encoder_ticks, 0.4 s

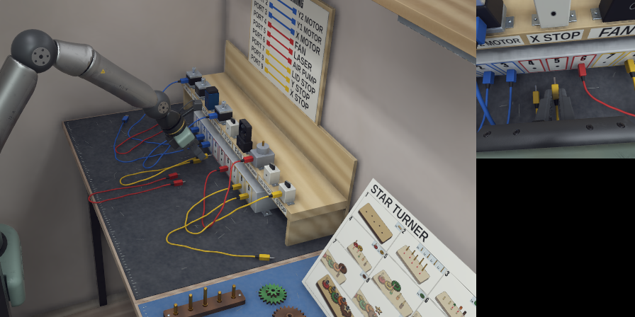R joints 65 31 -11 100 -6 15 18, 201 -630 59, 5 -57 -82, -100 -8 0, 11. Torso joints 434. Camera -1267 -195 1025, 79 -30 -54, -33 -94 4
2790,2406,1925,3182,1979,2222,2252,11,434

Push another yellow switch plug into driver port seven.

2832,2366,1951,3154,1990,2285,2209,0,434
